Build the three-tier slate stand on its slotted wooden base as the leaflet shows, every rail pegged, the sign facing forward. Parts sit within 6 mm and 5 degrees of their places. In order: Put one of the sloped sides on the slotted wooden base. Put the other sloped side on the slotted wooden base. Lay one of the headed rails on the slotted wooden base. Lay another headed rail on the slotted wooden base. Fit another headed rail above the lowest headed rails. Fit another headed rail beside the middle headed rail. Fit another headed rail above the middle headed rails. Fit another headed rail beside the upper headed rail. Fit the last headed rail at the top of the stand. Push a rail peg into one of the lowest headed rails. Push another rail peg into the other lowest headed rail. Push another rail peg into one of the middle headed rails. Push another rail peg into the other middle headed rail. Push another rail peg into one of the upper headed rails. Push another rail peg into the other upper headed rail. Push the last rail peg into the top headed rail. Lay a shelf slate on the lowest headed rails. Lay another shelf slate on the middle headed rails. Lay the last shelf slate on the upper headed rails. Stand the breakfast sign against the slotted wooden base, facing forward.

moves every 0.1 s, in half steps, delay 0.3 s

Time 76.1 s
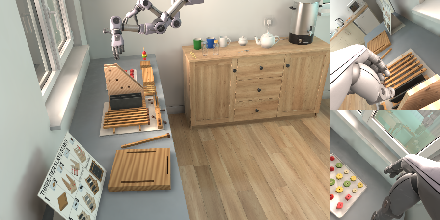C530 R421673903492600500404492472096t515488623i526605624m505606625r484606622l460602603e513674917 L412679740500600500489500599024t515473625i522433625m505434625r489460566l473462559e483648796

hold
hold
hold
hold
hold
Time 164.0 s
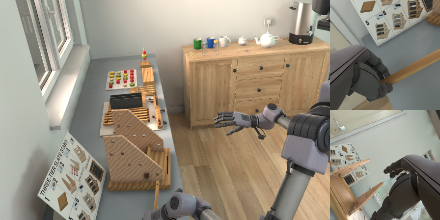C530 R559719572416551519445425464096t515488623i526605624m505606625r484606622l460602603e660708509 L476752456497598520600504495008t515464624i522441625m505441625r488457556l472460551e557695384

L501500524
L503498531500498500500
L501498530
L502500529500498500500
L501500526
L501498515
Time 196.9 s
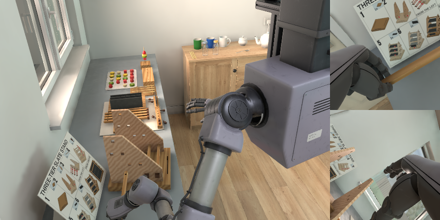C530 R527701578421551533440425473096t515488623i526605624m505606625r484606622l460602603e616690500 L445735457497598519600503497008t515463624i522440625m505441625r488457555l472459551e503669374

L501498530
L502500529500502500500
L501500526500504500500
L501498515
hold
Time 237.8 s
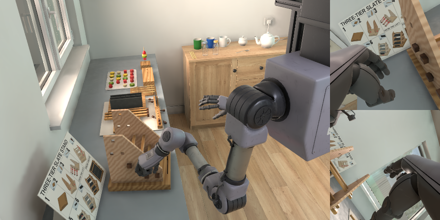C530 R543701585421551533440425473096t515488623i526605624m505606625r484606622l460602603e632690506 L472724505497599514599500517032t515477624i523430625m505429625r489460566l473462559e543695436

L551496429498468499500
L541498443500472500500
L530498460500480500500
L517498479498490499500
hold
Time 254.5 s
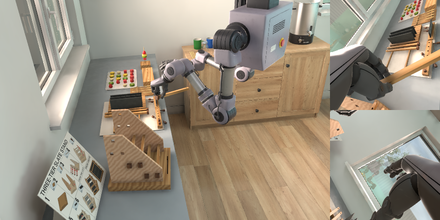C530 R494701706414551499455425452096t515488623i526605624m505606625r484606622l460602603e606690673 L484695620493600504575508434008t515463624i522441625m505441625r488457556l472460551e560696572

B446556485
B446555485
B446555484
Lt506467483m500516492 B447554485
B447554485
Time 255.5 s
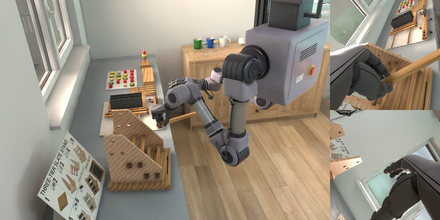C530 R507701640415551508451425457096t515488623i526605624m505606625r484606622l460602603e615690592 L488695556494600504567507426008t516463624i522441625m505441625r488457556l472460551e558696497

L499500497 B457544488
B459542488
B460540489
B463537490
B466534490
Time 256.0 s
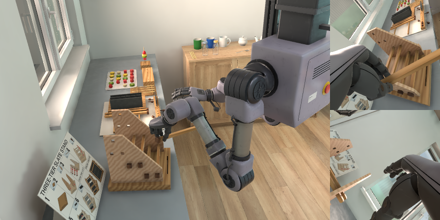C530 R510701607415551513448425459096t515488623i526605624m505606625r484606622l460602603e616690556 L487695524494600505563508423008t516463624i522441625m505441625r488457556l472460551e554696463

B469531491
B472528492
B475525493
B478522494
B480520495
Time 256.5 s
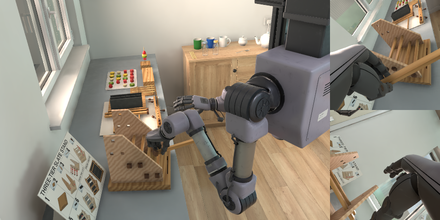C530 R512701586416551516447425461096t515488623i526605624m505606625r484606622l460602603e615690528 L485695504494600505560508421008t516463624i522441625m505441625r488457556l472460551e550696438

B484516495
B488513496
B491509497
B495505499
hold
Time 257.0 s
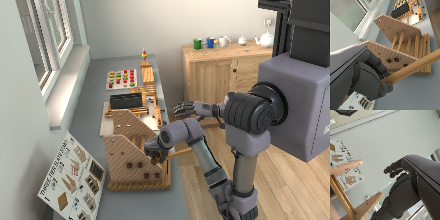C530 R512701571416551518446425463096t515488623i526605624m505606625r484606622l460602603e614690511 L484695489494600505558508419008t516463624i522441625m505441625r488457556l472460551e547696423

hold
hold
hold
L497500497500498500500
L482502485503490499500
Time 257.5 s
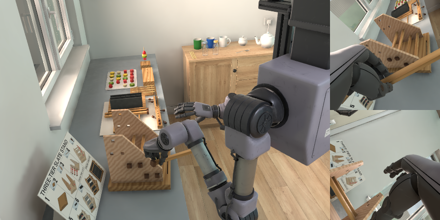C530 R512701569416551518446425463096t515488623i526605624m505606625r484606622l460602603e614690508 L484695487494600505558508419008t516463624i522441625m505441625r488457556l472460551e546696420

L465506469503482497500
L447510454504474495500
L436514450506468496500t504467484i498521491m500516493
L429518449508466497500
L429522451508466495500
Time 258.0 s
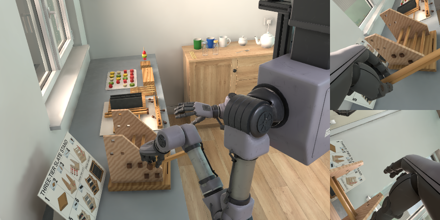C530 R513701569416551518446425463096t515488623i526605624m505606625r484606622l460602603e614690508 L480696484495600506564508423008t516463624i522441625m505441625r488457556l472460551e541695412

L426526452508464495500
L425528456508464495500
L423532460508464497500
L420536463506464496500
L421538466506466496500
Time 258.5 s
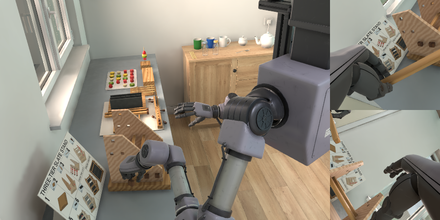C530 R512701569416551518446425463096t515488623i526605624m505606625r484606622l460602603e614690508 L460702470497599511586508449008t515464624i522441625m505441626r488457556l472460551e516678381

L422540470508466497500
L419544471508464497500
L423544477506466496500
L436538482505472498500
L455528489503480499500
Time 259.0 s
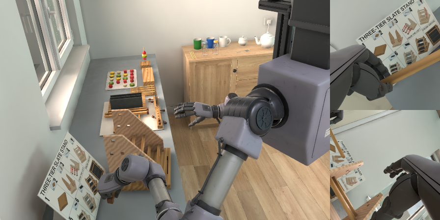C530 R512701569416551518446425463096t515488623i526605624m505606625r484606622l460602603e614690508 L439712461497599517598506479008t515464624i522441625m505441626r488457556l472460551e506668375

L476516495503490499500
hold
hold
hold
L501500513
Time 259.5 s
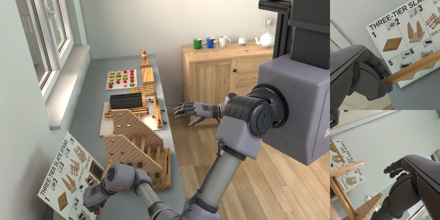C530 R512701569416551518446425463096t515488623i526605624m505606625r484606622l460602603e614690508 L426719458497598520600504498008t515464624i522441625m505441626r488457556l472460551e505673383

L501500526498498499500
L502500533
L502500533
L501500530497500501500
L500500528
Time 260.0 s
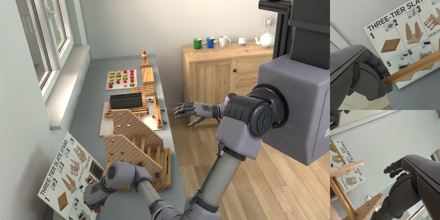C530 R512701569416551518446425463096t515488623i526605624m505606625r484606622l460602603e614690508 L426719461497598519600504499008t515464624i522441625m505441626r488457556l472460551e506676387

hold
L500500504
hold
hold
L499498502503500499500
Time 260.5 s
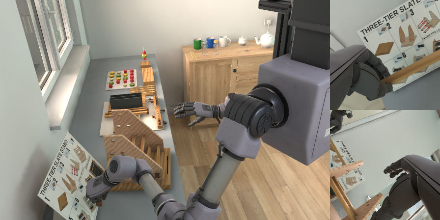C530 R512701569416551518446425463096t515488623i526605624m505606625r484606622l460602603e614690508 L427719467496598518600504499008t515464624i522441625m505441626r488457556l472460551e508682397

L497498501
Lt506467484i498521490m500516492
hold
hold
L501500509
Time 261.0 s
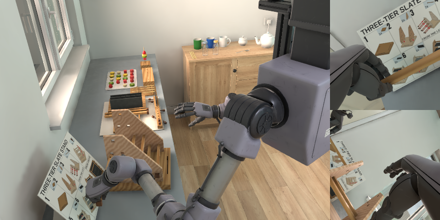C530 R512701569416551518446425463096t515488623i526605624m505606625r484606622l460602603e614690508 L426719467497598519600504499008t515464624i522441625m505441626r488457556l472460551e508682397

L502500518
L503500520
L502500518
hold
hold
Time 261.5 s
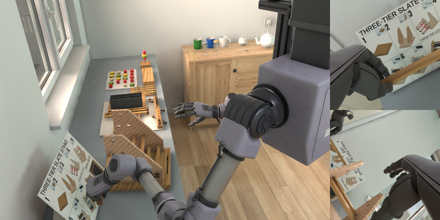C530 R512701569416551518446425463096t515488623i526605624m505606625r484606622l460602603e614690508 L426719470497598519600504499008t515464624i521441625m505441625r488457556l472460551e508683399

hold
L500498500
L498498493
L498500489
L501500487
L501500492
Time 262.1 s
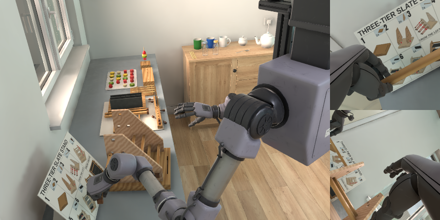C530 R512701569416551518446425463096t515488623i526605624m505606625r484606622l460602603e614690508 L427719470497598518600504499008t515464624i521441625m505441625r488457556l472460551e509684401

hold
hold
hold
L499500491
L499500487
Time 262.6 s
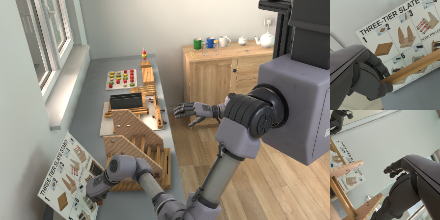C530 R512701569416551518446425463096t515488623i526605624m505606625r484606622l460602603e614690508 L426719468497598519600504499008t515464624i521441625m505441625r488457556l472460551e508682398

L499498485
L501498487
hold
hold
hold
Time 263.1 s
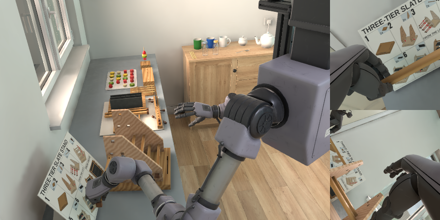C530 R512701569416551518446425463096t515488623i526605624m505606625r484606622l460602603e614690508 L426719466496598519600504499008t515464624i521441625m505441625r488457556l472460551e508681395

L498500506500504500500
L498500510500506500500
L499500508
L500500504
hold
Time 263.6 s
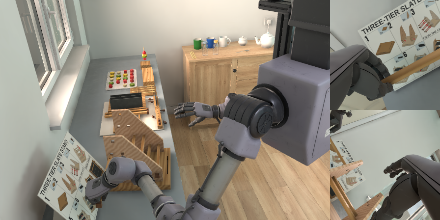C530 R512701569416551518446425463096t515488623i526605624m505606625r484606622l460602603e614690508 L426719466497598519600504497008t515464624i521441625m505441625r488457556l472460551e507680394

hold
L501500509
L502500516500498500500
L501500520
L501500515
L499500508
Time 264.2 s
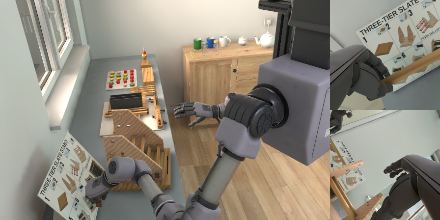C530 R512701569416551518446425463096t515488623i526605624m505606625r484606622l460602603e614690508 L426719467497598519600504496008t515464624i521441625m505441625r488457556l472460551e508681396

hold
hold
hold
L501500526
L501500554
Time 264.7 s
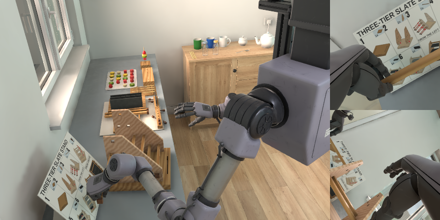C530 R512701569416551518446425463096t515488623i526605624m505606625r484606622l460602603e614690508 L426719471497598518600504497008t516464624i521441625m505441625r488457556l472460551e509683401

L501500582
L501498592
L503498598
L502498601
L503500600
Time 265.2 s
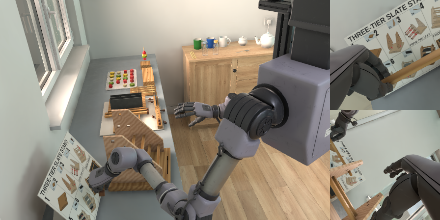C530 R512701569416551518446425463096t515488623i526605624m505606625r484606622l460602603e614690508 L427719483497598519600503497008t516464624i521441625m505441625r488457556l472460551e510687413

L501500597t504467484
L503500600
L501498597
L502498580
L501500558
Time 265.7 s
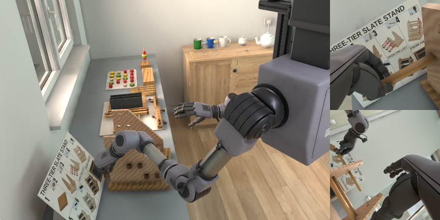C530 R512701569416551518446425463096t515488623i526605624m505606625r484606622l460602603e614690508 L427719509497598518600503497008t515464624i521441625m505441625r488457556l472460551e513686443

L501500530
L501500509
hold
hold
L500500506
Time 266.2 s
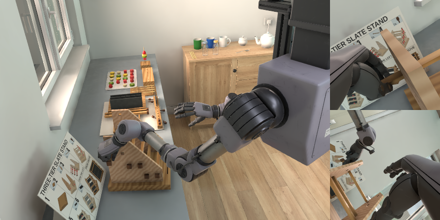C530 R512701569416551518446425463096t515488623i526605624m505606625r484606622l460602603e614690508 L427719525497598518600504497008t515464624i521441625m505441625r488457556l472460551e513679460

L499500513
L500500517
L502500518
L500500517
L501500515
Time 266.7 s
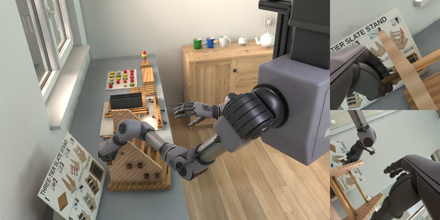C530 R512701569416551518446425463096t515488623i526605624m505606625r484606622l460602603e614690508 L427719527497598518600504497008t515464624i521441625m505441625r488457556l472460551e513678461

hold
hold
hold
hold
Lt502483494i499511496m500508497
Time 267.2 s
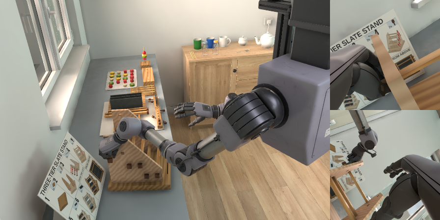C530 R512701569416551518446425463096t515488623i526605624m505606625r484606622l460602603e614690508 L427719530497598518600504497008t515464624i521441625m505441625r488457556l472460551e513676464

Lt500501500i500501500m500501500
Li500499500m500499500
hold
Lt500500499i500499500m500499500
Lm500499500
Lt500504500i500496500m500495500
Lt500509500i501491499m500491499r500502505l500502504
Lt500511500i501489499m500491499r500501505l500501504
Lt500507500i501493500r500500506l500501504
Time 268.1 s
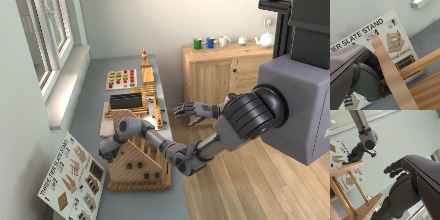C530 R512701569416551518446425463096t515488623i526605624m505606625r484606622l460602603e614690508 L427719530497598519600504497013t515467624i522439626m505439626r488457556l472460551e513677464

Li500498500m500498500r500501505l500501505
Lr500501505
Li500501500l500501503
hold
L500500489l500500501
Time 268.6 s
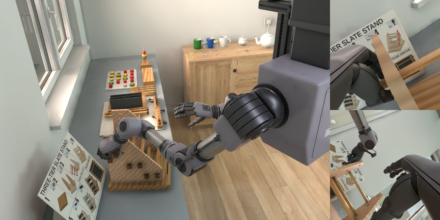C530 R512701569416551518446425463096t515488623i526605624m505606625r484606622l460602603e614690508 L427719530497598519600504497033t515477624i523428625m505429625r488459563l473461556e513677464

L499500470496500499500
L498500450493498495500
L498500439493498495500
L510500452495498496500
L529500475
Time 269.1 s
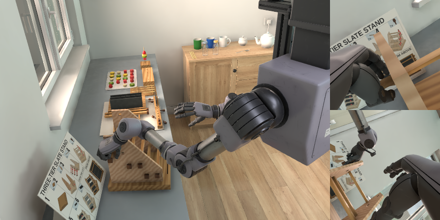C530 R512701569416551518446425463096t515488623i526605624m505606625r484606622l460602603e614690508 L427719528497598518600503497033t515477624i523429625m505429625r489459566l473462559e513678462

L533500502
L522502526
L507500537
L502498535
L500500528
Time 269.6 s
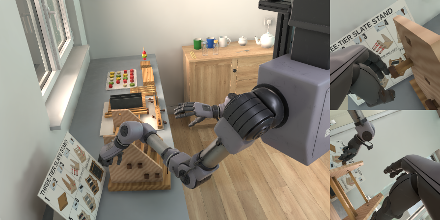C530 R512701569416551518446425463096t515488623i526605624m505606625r484606622l460602603e614690508 L432719518500599514600500498033t515477624i523429625m505429625r489459566l473462559e516683455

L500500522
L500500517
hold
L500500500
hold
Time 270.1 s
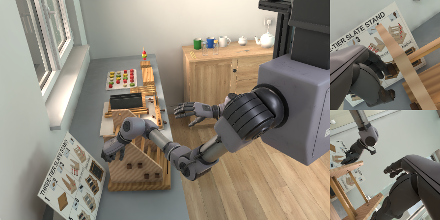C530 R512701569416551518446425463096t515488623i526605624m505606625r484606622l460602603e614690508 L433719526500599514600500498033t515477624i523429625m505429625r489459566l473462559e516679462

hold
L499488476
L498472454
L501444442500498500500
L505418446500492500500
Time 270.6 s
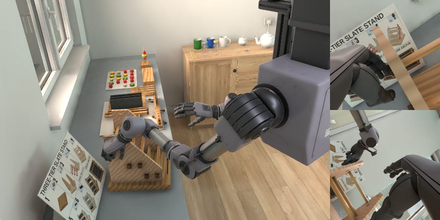C530 R512701569416551518446425463096t515488623i526605624m505606625r484606622l460602603e614690508 L433719527500599514600500498033t515477624i523429625m505429625r489459566l473462559e516679463

L512398453500484500500
L518396460498476499500
L518394464498472499500
L518398469501472498500
L517414472501476498500
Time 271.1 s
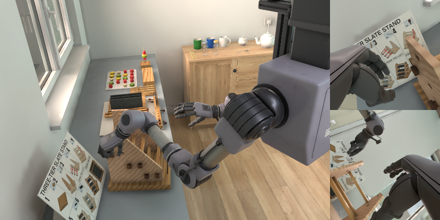C530 R512701569416551518446425463096t515488623i526605624m505606625r484606622l460602603e614690508 L434703514499599515600501504033t515477624i523429625m505429625r489459566l473462559e516682455

L512438481498482499500
L505468491
hold
hold
L500500500
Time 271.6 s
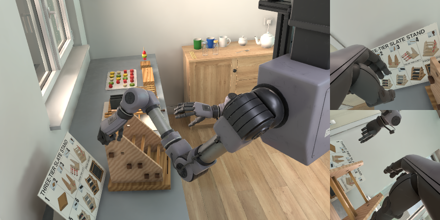C530 R512701569416551518446425463096t515488623i526605624m505606625r484606622l460602603e614690508 L438679506496599514597501526033t515477624i523429625m505429625r489459566l473462559e513679461

hold
B502498501
B504496501
B506492502
B509489503
L502500501 B512486505
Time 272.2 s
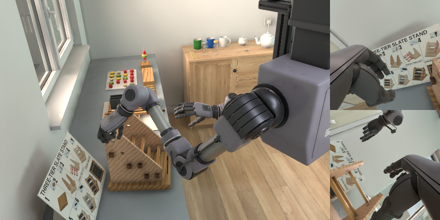C530 R512701569416551518446425463096t515488623i526605624m505606625r484606622l460602603e614690508 L438678506496599513596501527033t515477624i523429625m505429625r489459566l473462559e513678462

B515483506
B518480507
B521477507
B523474508
B525472509
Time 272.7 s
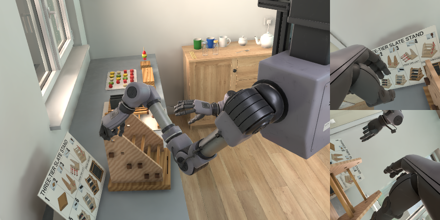C530 R512701576416551517446425462096t515488623i526605624m505606625r484606622l460602603e615690516 L439678512495599513596501528033t515477624i523429625m505429625r489459566l473462559e515678468

B527469511
B530466511
B532464512
B534461513
B536459513
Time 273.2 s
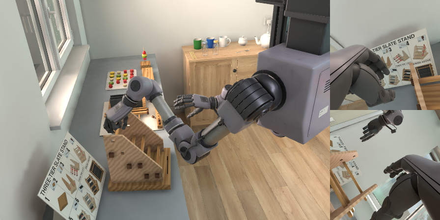C530 R512701589415551514447425460096t515488623i526605624m505606625r484606622l460602603e617690535 L441678523495599513595501531033t515477624i523429625m505429625r489459566l473462559e518678484

B538457514
B540455515
B542454515
B543452516
B545449517
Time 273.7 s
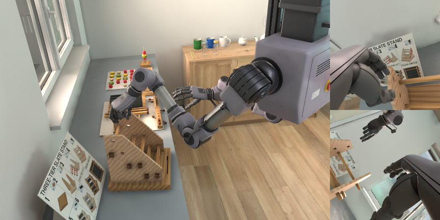C530 R511701615415551510450425458096t515488623i526605624m505606625r484606622l460602603e618690564 L444678545495599513593501536033t515477624i523429625m505429625r489459566l473462559e522678508

B546448517
B547447517
B549446518
B550445518
B550444518
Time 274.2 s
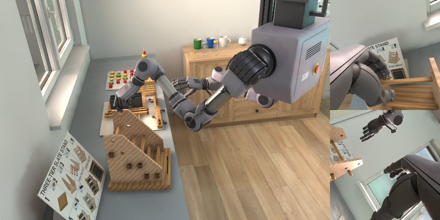C530 R508701643414551505452425455096t515488623i526605624m505606625r484606622l460602603e618690599 L445678570494599513591500541033t515477624i523429625m505429625r489459566l473462559e525678537

B551442519
B551443519
B552443519
B551443519
B551443519
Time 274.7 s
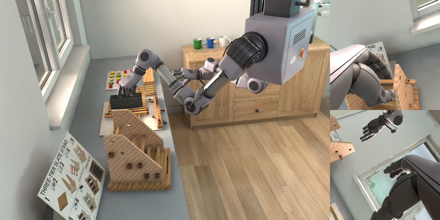C530 R503701676414551499455425452096t515488623i526605624m505606625r484606622l460602603e615690639 L444678598493599512588500547033t515477624i523429625m505429625r489459566l473462559e527678571

B552442519
B551443519
B550443519
B551443519
B550445518
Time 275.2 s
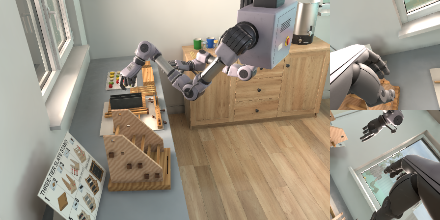C530 R495701706414551494459425449096t515488623i526605624m505606625r484606622l460602603e609690680 L442678624492599512585500553033t515477624i523429625m505429625r489459566l473462559e526678606

B549445518
B548446517
B546448517
B545450517
B543451516
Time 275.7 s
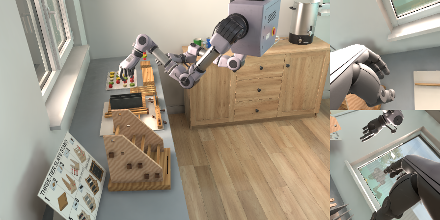C530 R484701740415551487463425446096t515488623i526605624m505606625r484606622l460602603e601690719 L438678655491599511581501559033t515477624i523429625m505429625r489459566l473462559e523678640

B541454515
B540455515
B539457514
B537459513
B534461513
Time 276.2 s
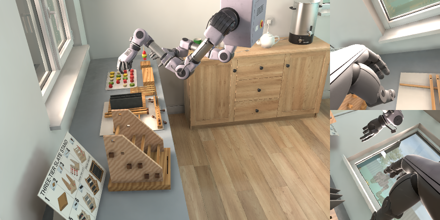C530 R475701765416551482466425444096t515488623i526605624m505606625r484606622l460602603e592690754 L433678678491599511577501563033t515477624i523429625m505429625r489459566l473462559e519678670

B531464512
B530466511
B528469510
B525472509
B522475508
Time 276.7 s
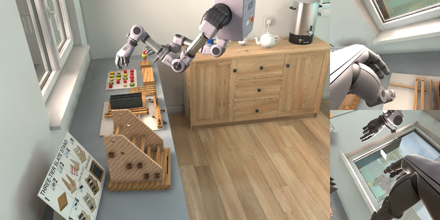C530 R465701787417551478469425442096t515488623i526605624m505606625r484606622l460602603e582690781 L427678698490599510574501567033t515477624i523429625m505429625r489459566l473462559e514678694

B519478507
B517480507
B515483506
B512487504
B509490503
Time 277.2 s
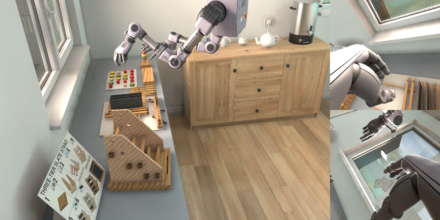C530 R457701804418551475471425441096t515488623i526605624m505606625r484606622l460602603e575690799 L423678713490599510571501570033t515477624i523429625m505429625r489459566l473462559e510678710

B506493502
B503496501
hold
hold
L509520493500492500500t500499500m500501500
